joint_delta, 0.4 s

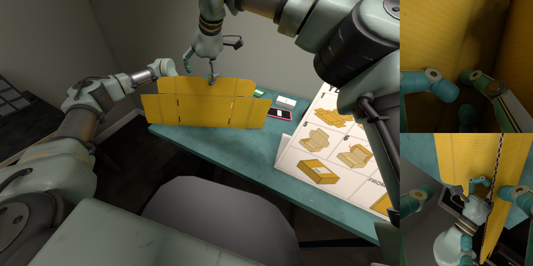R joints 115 -8 -90 59 -112 97 55, 575 158 223, 36 19 -91, -91 29 -30, 90, tips 0 -53 146, 45 26 146, -46 26 147. L joints 83 42 -84 72 -87 96 -114, 552 184 16, -15 -60 -78, -32 -72 62, 9, tips 0 0 147, 16 -9 108, -17 -9 108. Torso joints 250. Base. Head 17 49. Camera 99 26 442, 63 19 -75, 30 -96 0

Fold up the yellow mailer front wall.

R520583530784476513701499t500500500i500499500m501500500 L493498497502496491505501t500500500i500500500m500500500 B500500500
